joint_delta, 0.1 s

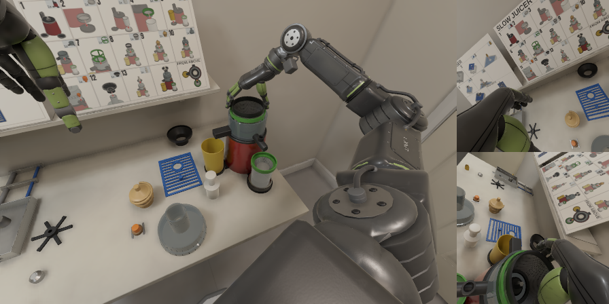R joints 52 79 -32 88 105 -81 -37, 449 -450 267, 0 0 -100, 73 68 0, 96, tips 3 -10 121, 21 118 117, 2 109 122, -16 106 119, -29 114 95. L joints 127 14 -84 95 91 -96 81, 427 -24 454, 0 0 -100, -100 0 0, 96, tips 15 12 123, 21 -106 124, 4 -106 125, -13 -107 122, -28 -104 102. Torso joints 415. Base. Head -40 46. Camera 84 -55 605, 53 -45 -72, -64 -77 0

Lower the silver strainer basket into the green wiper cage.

R494502500502502506498498t499522504i500500499m501489501r501489502l500501498 B500500500
